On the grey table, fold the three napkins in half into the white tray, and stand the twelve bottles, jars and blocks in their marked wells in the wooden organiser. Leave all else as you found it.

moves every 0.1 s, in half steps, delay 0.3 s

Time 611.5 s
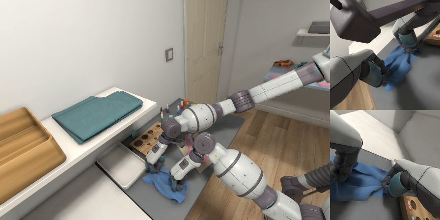C534 R471686379499600500414499449000t517555650i528567653m505568654e597629440 L501683355499600499586502551000t521443650i534435653m505434653e608667299

R499476503498500504500 L502484499498500504500
R496474500496502505500 L501484497496502505500
R496476500496502505500 L500482496497502507500
R494478499498500504500 L500480496
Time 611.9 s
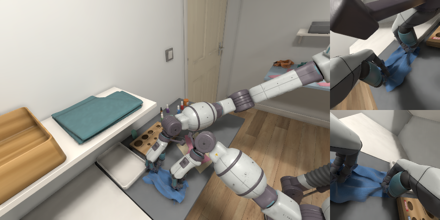C534 R471681379496600498414496449000t518555650i530566653m506568654e598628442 L501679355496600498586504551000t521443650i534435653m505434653e608667299

R492476498498500504500 L500480493498500504500
R493480500498502504500 L499482494498502504500
R496488500498502504500 L500490496
L501494497498500501500
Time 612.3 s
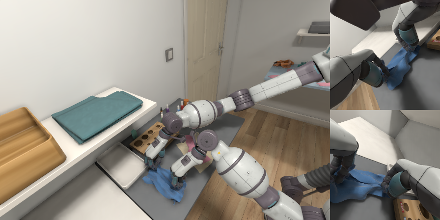C534 R470676379493600496414492450000t518555650i530566653m506568654e598628443 L501675354493600496586508550000t521443650i534435653m505434653e608667297

R497498502
hold
hold
hold
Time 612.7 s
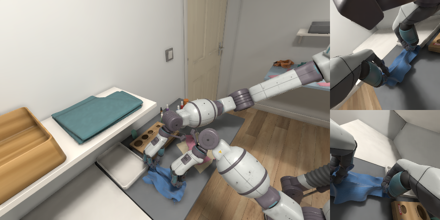C534 R469673379491599495414490451000t518555650i530566653m506568654e599628444 L501673353491599495586511549000t521443650i534435653m505434653e607666297

hold
R498488497499502506500 L500492493496502505500
R496476490496502512500 L497480488494502509500
R495466484492504517500 L494470483491502515500
R494462478489504521500 L492462479488502519500e493492466
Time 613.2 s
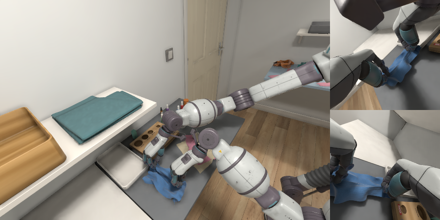C534 R469672378490599494413488451000t518555650i530566653m506568654e599629444 L500672353489599494586512549000t521443650i534435653m505434653e607666296

R490458473489506523500 L490460476488502522500e492492460
R488456470488506526500t508530485 L485458472487502525500e494490459
R486458466487504525500 L484458470487502525500e495490461
R483458466489502523500 L482458467488500522500
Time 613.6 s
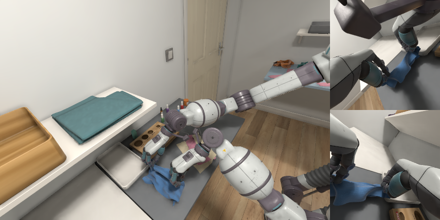C534 R467664374476596488415473455000t518554651i530566653m506568654e602633445 L498664348476596487584527546000t521443650i534435653m505434653e606665290

R480458463488502522500 L478458464489502521500
R477460463489502521500 L475460464489502521500
R476460461489502521500 L473462460489502521500
R475462459490502522500 L473464460489500521500
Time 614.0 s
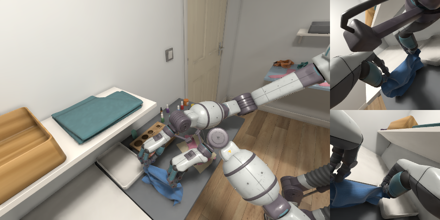C534 R463655366460589480420455460000t518554651i530566653m506568654e604637441 L493655341461590479579545542000t521443650i534435653m505434653e605663282

R472466459490502522500 L474464457489500521500e493482455
R469468458491500520500 L472466459491502520500e492480453
R469472458492500517500 L469470458492502517500e493480458
R469474458492502514500 L468476456493500511500e495484465
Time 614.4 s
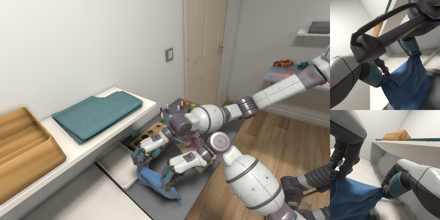C534 R457646358447581475427441465000t518554651i530566653m506568654e603638434 L487647333448581472571559538000t521443650i534435653m505434653e603660274

R471478457496502512500 L470478460495500510500e495484470
R472480463496500509500e478480471 L472482463496500509500e497486472
R478486471497500507500e480478487 L478488469497500507500
R483490480497500507500e485484491 L484492477498500504500
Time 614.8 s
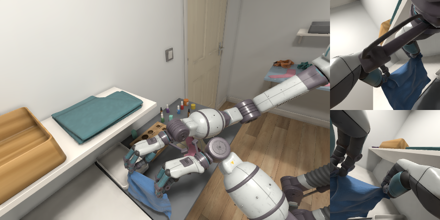C534 R450640348439574471434432468000t518554651i530566653m506568654e600637424 L480640323441574468566567534000t521443650i534435653m505434653e602656266

R493498488e493494493 L492496491499500503500
Re497498499
hold
hold
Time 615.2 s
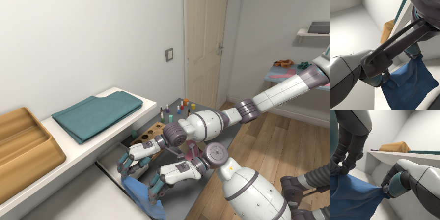C534 R446638343436571470436429469000t518554651i530566653m506568654e597634422 L477639319438571467563570533000t521443650i534435653m505434653e601654263

hold
hold
hold
hold
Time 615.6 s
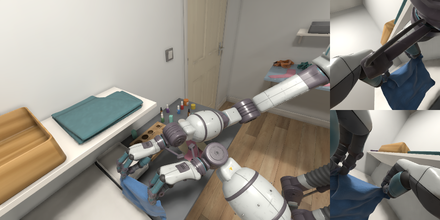C534 R446638344436570470437429469000t518554651i530566653m506568654e597633422 L477638319438571467563570533000t521443650i534435653m505434653e601654263

hold
hold
hold
hold
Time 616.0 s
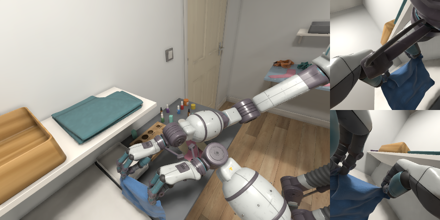C534 R446638344436570470437429469000t518554651i530566653m506568654e597633422 L477638319438571467563570533000t521443650i534435653m505434653e601654263

hold
hold
hold
hold
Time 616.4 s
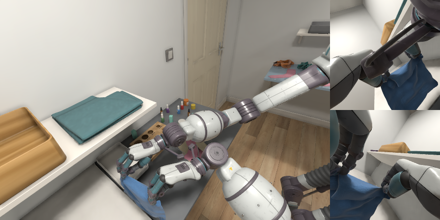C534 R446638344436570470437429469000t518554651i530566653m506568654e597633422 L477638319438571467563570533000t521443650i534435653m505434653e601654263

hold
hold
hold
hold
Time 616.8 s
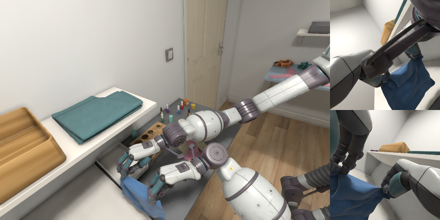C534 R446638344436571470437429469000t518554651i530566653m506568654e597633422 L477638319438571467563570533000t521443650i534435653m505434653e601654263

hold
hold
hold
hold
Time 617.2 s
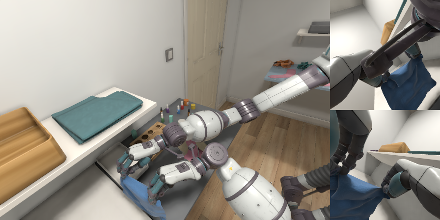C534 R446638344436570470437429469000t518554651i530566653m506568654e597633422 L477638319438571467563570533000t521443650i534435653m505434653e601654263

hold
hold
hold
hold
hold
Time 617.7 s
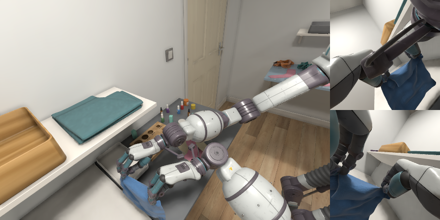C534 R446638344436570470437429469000t518554651i530566653m506568654e597633422 L477638319438571467563570533000t521443650i534435653m505434653e601654263

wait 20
R501510502502500496500 L501510502501500497500
R502522503505500492500e494488513 L502520503503500493500
R504534507504500488500e490482525 L504532507505500490500
R507540512505500485500e491482524 L506538510509500488500
R511544514507500484500e494486520 L510542513509500485500
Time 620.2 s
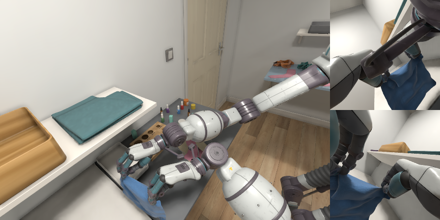C534 R447639344437572470435431469000t518554651i530566653m506568654e596633423 L477640319439572467564569533000t521443650i534435653m505434653e602655263

R512540516508500483500e494486520 L511540514509500485500
R516542518509498480500e495488522 L514540519508500483500
R518542522509498480500e496490524 L516540523508500483500
R519534526508498483500e498488527 L519534526508500483500
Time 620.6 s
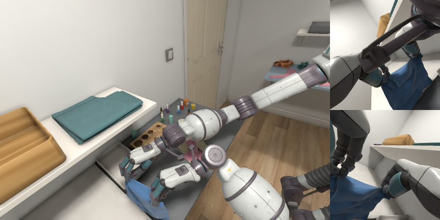C534 R448648346445579474429439466000t518554651i530566653m506568654e595629428 L479648321446579472570561537000t521443650i534435653m505434653e603657266

R521534530508498483500 L522536529508498483500
R523534530507498481500 L524534532508498483500
R526536531507500481500 L525534534508498483500
R525534534510500482500 L524534532510498482500
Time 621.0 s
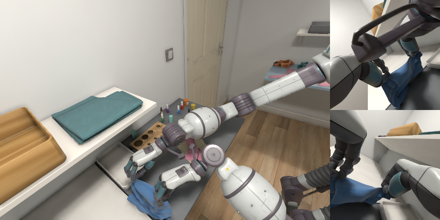C534 R453657351456587479422451461000t518554651i530566653m506568654e595628433 L483657326456587477577549541000t521443650i534435653m505434653e604659271

R524534532510498482500 L524534532510500482500i495520491e504510526
R522532531508498483500 L523534530508500483500e503508524
R522534531507498481500 L522534529508498483500i497521490e504508526
R523534530508498483500 L524536527508498483500t509472486i501523489m502512494
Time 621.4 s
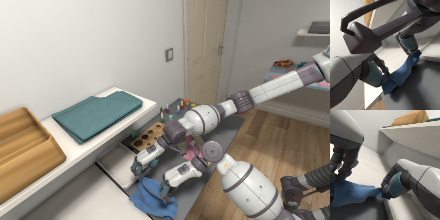C534 R459664358467593484417464458000t518554651i530566653m506568654e595627438 L489664334468593483582536545000t520443650i534435653m505434653e606662278

R522534531508498483500 L523534530509498485500
R523536533508496483500 L525536529509498485500
R523532533508496483500 L524534532508500483500
R523532533508498483500 L526532531507500484500
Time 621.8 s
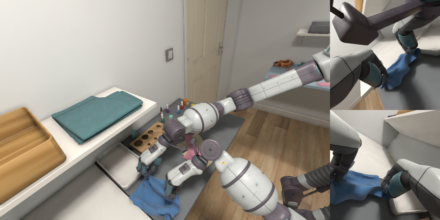C534 R464672365479597490414477456000t518555651i530566653m506568654e596625441 L494672340479597489585523547000t516443650i528433654m505432654e607664283

R523530533509498485500 L526530531507498484500
R523526533507498489500 L525526529507498489500
R521522530505498492500 L522520529505496492500
R517518524503498493500 L519516523
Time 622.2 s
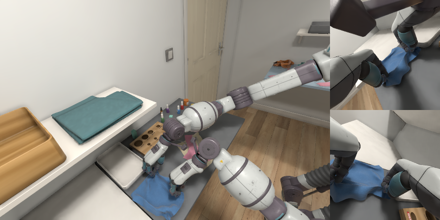C534 R470679372491599495413490453000t518555650i530566653m506568654e596624444 L500679347490599495587511549000t517442650i528433654m506432655e609667290

R513510518 L512510516501498497500e501502509
R506506510 L507506507
Re497494507
hold
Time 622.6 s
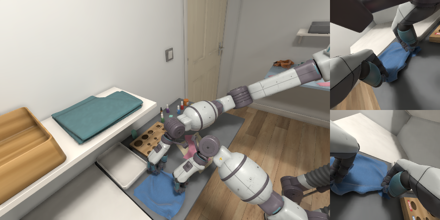C534 R474683377496600498413496451000t518555650i530566653m506568654e597625447 L504683352495600498586505550000t516442650i528434654m506433654e611668293

hold
hold
R498492501502500499500 L500492500501500497500
R498484501 L500486500
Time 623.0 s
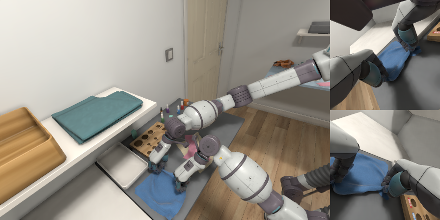C534 R475684378497600498413496451000t518555650i530566653m506568654e598625448 L505684353496600498586504551000t516442650i528434654m506433654e611668294

R501476502501498497500 L500478500501500497500
R502474503502498496500 L503474501502500496500
R500470504 L502470503502500496500
R502474503502500496500 L503474505501500494500
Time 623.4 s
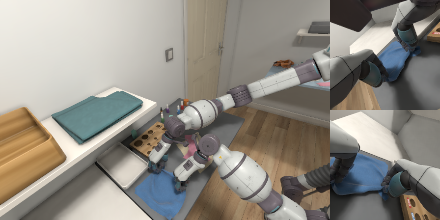C534 R475682378498600499413498451000t518555650i530566653m506568654e597623449 L505682354497600499586503551000t516442650i528434654m506433654e610668294

R508478509501500494500 L507478507503500493500
R510478513502500496500 L510480513505500492500
R508484514502500496500 L510486513503500493500
R505490509502500496500 L508490509501500494500
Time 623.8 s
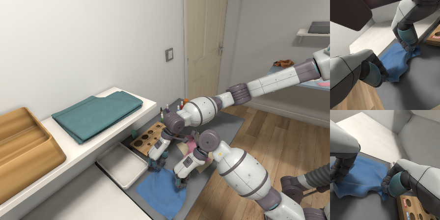C534 R476677379501600500413501450000t518555650i530566653m506568654e596621450 L506676355501600500586499551000t516442650i528434654m506433654e608667297

R500496504
hold
hold
R501498502
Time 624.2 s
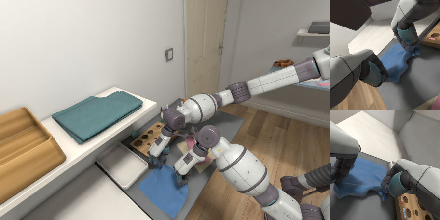C534 R478674381503600502413504450000t518555650i530567653m506568654e596620452 L508674357505600503586495551000t516442650i528434654m506433655e607666299

hold
hold
hold
L500500500
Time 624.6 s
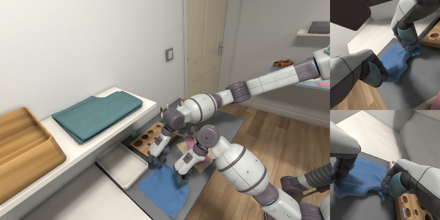C534 R478674382503600502413504450000t518555650i530567653m506568654e596620452 L508674357505600503586494551000t516442650i528434654m506433655e606666299

R497502499 L500502500
R496506498 L499506498
R497512495 L497512495500498500500
R495516491 L493518493
R490520487501502502500 L491522489498500501500
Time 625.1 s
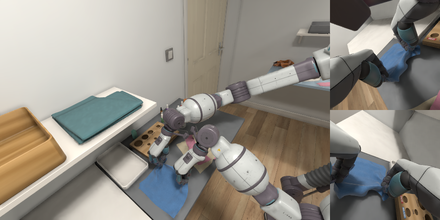C534 R478674381503600502413504450000t518555650i530567653m506568654e596620452 L507674357505600503586494551000t516442650i528434654m506433655e607666299

R489520486499502503500 L489520486e503500482
R489520486 L489520486499500503500e503500482
R490518487499500503500 L489518486499500503500
R489520486 L489520486498500504500
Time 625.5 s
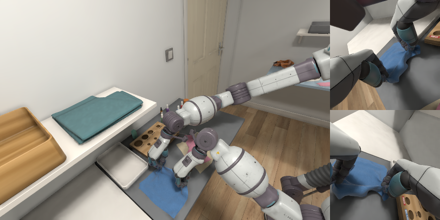C534 R476678379503600502413503451000t518555650i530567653m506568654e595621448 L506678355505600502586495551000t516442650i528435654m506433655e607667297

R489520486499500503500 L489518486498500504500
R490518487499500503500 L490518487498500504500
R492514491499500503500 L494514490498500504500
R494508494 L497510495
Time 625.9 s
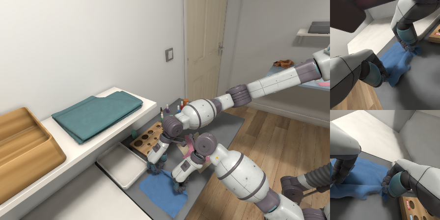C534 R474682376501600501413502451000t518555650i530567653m506568654e594622444 L503682352502600501586498551000t516442650i528435653m506433655e608667295

hold
hold
hold
R499498498 L501498497501500502500
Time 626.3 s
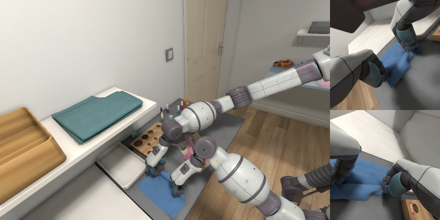C534 R472684375500600501413500451000t518555650i530566653m506568654e594623442 L502684350500600500586500551000t516442650i528435653m506433655e609667294

R497496499498500501500t507524489i499482492m500490495 L500494496t509477490i501518492m501511495
R497490499t505507497i500494497m500497498 L498492497t507494498i501506497m500503497
R497488499t504495502i501501500m500501500 L499488498t505507502i499498500m500500499
R499484498t504487503i501507501m500505500 L499484498t504515504i498491502m500495500
R499484498t504489503i500505501m500503500 L499482498t506514504i498494502m500499500
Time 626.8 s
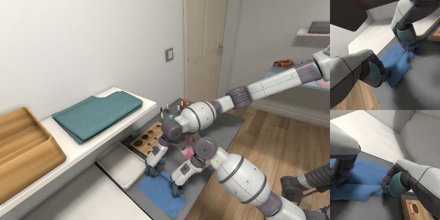C534 R472683374500600500413500451000t517555650i529567654m505568654e594623443 L502683350500600500586500551000t517442650i533436653m506432655e609667293

R499484498t502489502i500507501m500505501 L499482498t505513502i499493501m500496500
R500484496t500497500i500502500m500502500 L497484499t501503500i500498500m500499500
R501484497t500497500i500504500m500504500 L497484499499500503500t499503500i500496500m500496500
R499484498498500501500t499500500i500501500m500501500 L499484498t499499500i500499500m500498500
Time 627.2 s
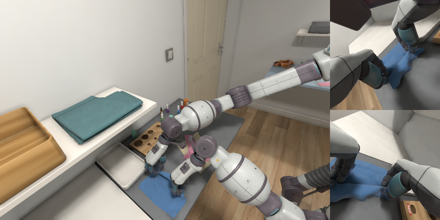C534 R472680374500600500413500451009t522543653i530573654m506572654e594622443 L502680350500600500586500551006t522455653i530429655m506429655e608666293

R496484498t500497500i500503500m500504500 L498484497498500501500t499503500i500496500m500495500
R498484497499498503500t500499500i500501500m500501500 L496484498498500501500t500501500i500499500m500499500
R497484495t500496500i500504500m500504500 L496484498t500504500i500496500m500496500
R498486497499500503500t500499500i500501500m500501500e497492507 L498484497499500503500t500501500i500499500m500499500
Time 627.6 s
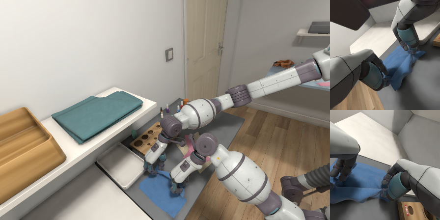C534 R472677374499600499413499451016t521540654i530576655m506576654e593621444 L501677349498600500586501551013t522459653i530425655m506426654e607666293

R495484496t500496500i500504500m500504500 L497484495t500504500i500496500m500496500
R496484498498500501500t500499500i500501500m500501500 L497486495498500501500t500501500i500499500m500499500
R497484495498500501500t500496500i500504500m500504500 L497486495498500501500t500504500i500496500m500496500e490494492
R497486495t500499500i500501500m500501500 L495486496t500501500i500499500m500499500
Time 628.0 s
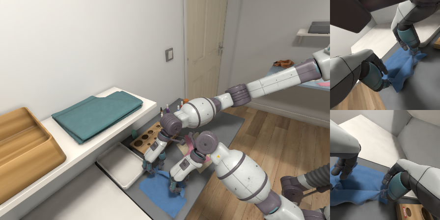C534 R471674373497600499413497450021t521537654i530579655m506579654e593619444 L501673349497600499586503551019t521462653i530422655m506422654e606665293

R495486496499500503500t500496500i500504500m500504500 L497486495499500503500t500504500i500496500m500496500
R495488496t500499500i500501500m500501500 L497486495t500501500i500499500m500499500
R498490497498500501500t500496500i500504500m500504500 L498490497498500501500t500504500i500497500m500496500
R498492497t500493500i500506500m500506500 L497492499t500506500i500494500m500494500
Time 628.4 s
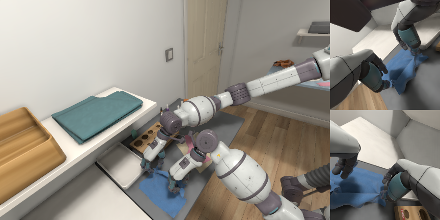C534 R470670372497600498413496450027t521534653i530582655m506582654e592618444 L500670348496600498586504551025t521465653i530419655m506419654e604664292

Rt500490500i500509500m500509500 Lt500510500i500491500m500491500
Rt500489500i500510500m500510500 Lt500511500i500489500m500490500
Ri500508500m500508500 L500500500t500509500i500491500m500491500
hold
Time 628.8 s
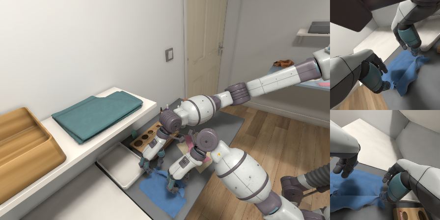C534 R469668371496600497413495450039t521528654i530588655m505588654e592618444 L499668347495600497586505551036t521470653i530413655m506413654e603664292

hold
hold
hold
hold
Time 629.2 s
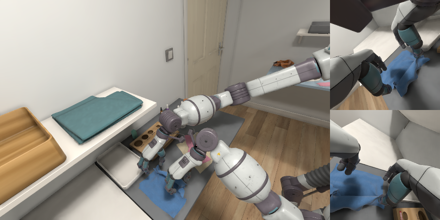C534 R469668371496600497413495450058t521519654i530597655m505597654e592618444 L499668347495600498586505551057t521480653i530403655m506403654e603664292

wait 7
R500504500t501501500i500498500m500498500 L498504501t501499500i500502500m500501500
R499508503t501504500 L497508502t501496500m500502500
R498512504t500503500i499500500m501500500 L497512502t500498500m501500500
R494514506502500499500t500509499i500496500m500498500 L496514505502500499500t500491499i500505499m500502500
R493516504t500501500i500499500 L496516505t500499500i500502500
R495518503502500499500t500503500i500496500m500495500 L495516503501500497500t500497500i500504500m500505500
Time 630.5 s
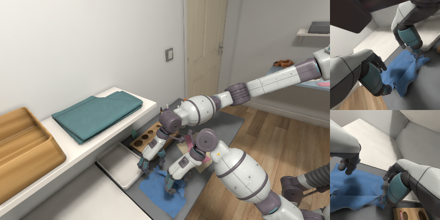C534 R469669371496600497413495450054t522522653i530596655m505596654e592618444 L499669347495600498586505551054t522478653i530404655m506404654e603664292

R498518504t500503500i500495500m500495500 L495518503t500497500i500505500m500505500
R498518504501502497500i500494500m500494500 L495518503502500499500i500506500m500506500
R498518504t500504500i500495500m500495500 L497518502502500499500t500496500i500505500m500505500
R497518502502500499500t500503500i500495500m500495500 L497518502501500497500t500497500i500505500m500505500
